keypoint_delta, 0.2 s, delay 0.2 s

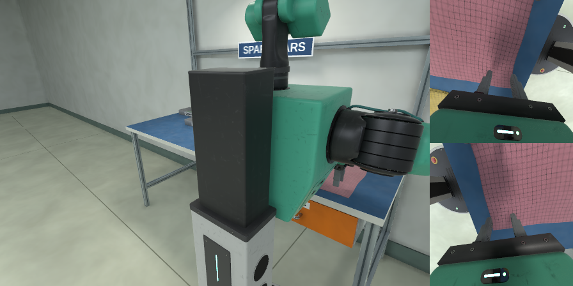R 457 489 802, 0 100 -1, 68 1 74, 42. L 350 491 901, -1 100 0, -67 -1 -74, 42. Base. Camera 1332, -2 36 93, 100 5 0

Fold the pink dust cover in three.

R497516499500501501500501501 L501515496500500500500500500
